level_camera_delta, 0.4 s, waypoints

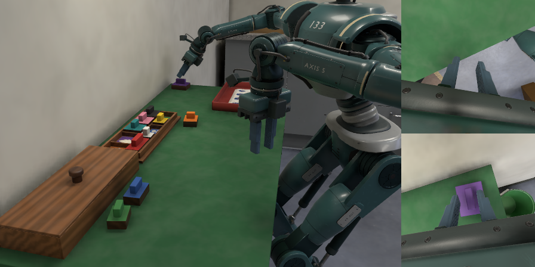R -85 422 1652, -52 84 17, 31 1 95, 32. L 135 350 748, 0 100 1, 81 -1 59, 31. Base. Camera 490, 0 40 92, 100 0 0

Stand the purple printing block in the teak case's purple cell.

R499530500500500500500 L500500500 B500500500
